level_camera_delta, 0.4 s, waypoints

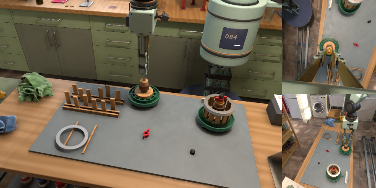R 15 505 809, 1 100 0, -17 0 -99, 26. Camera 687, 1 62 78, 100 -1 0

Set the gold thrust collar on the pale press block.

R500503499501500501491
